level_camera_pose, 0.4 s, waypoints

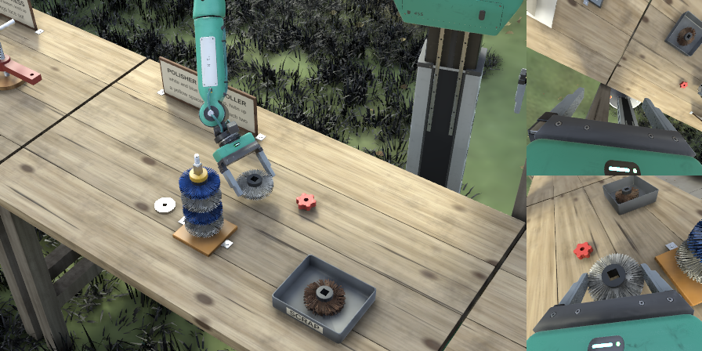R -66 1455 1538, 50 61 -62, -78 0 -62, 96. L 543 1032 1280, 0 100 0, -95 0 32, 110. Camera 1518, -2 68 73, 100 3 0
R483864635550561438422500438096 L636758570500600500405500532110

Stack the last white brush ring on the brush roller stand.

R475828627550561438422500438086
